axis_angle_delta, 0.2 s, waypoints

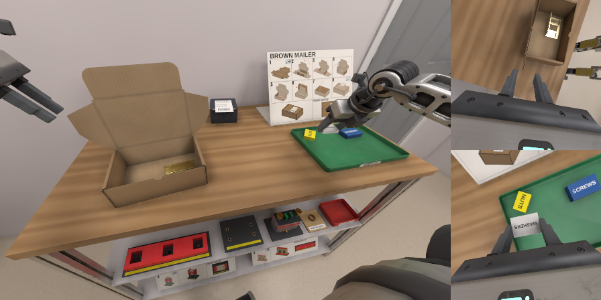R 412 -530 945, 46 -16 -87, -31 -95 0, 54. L 583 209 1063, -2 -45 -89, -100 6 -1, 34. Base. Head -22 40. Camera 119 -32 1234, 71 -29 -64, -38 -93 0

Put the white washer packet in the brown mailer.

right position: 1.7 6.4 0.3; rotation: 0.07 -0.05 1.00 3.0; gripper: 4.4
left position: 0.0 0.0 0.0
base: 0.0 0.0 0.0
head: 0.1 0.0
